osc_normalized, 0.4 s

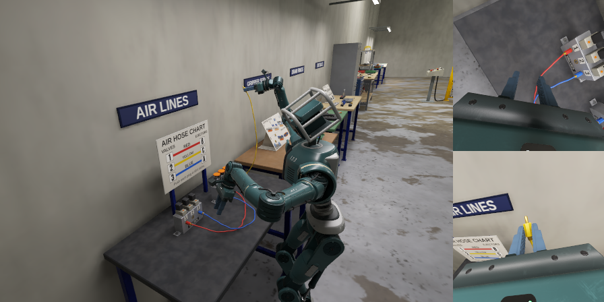R 382 -440 1508, 95 -24 -19, -24 -97 3, 15. L 470 251 1065, 38 17 -91, 43 -90 1, 38. Base. Camera 252 1191 1726, 16 -92 -36, -99 -15 -5

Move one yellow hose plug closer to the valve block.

[-0.039, 0.344, -0.298, 0.008, 0.185, 0.215, 0.99, 0.000, 0.000, 0.000, 0.000, 0.000, 0.000, 0.32, 0.000, 0.000, 0.000]
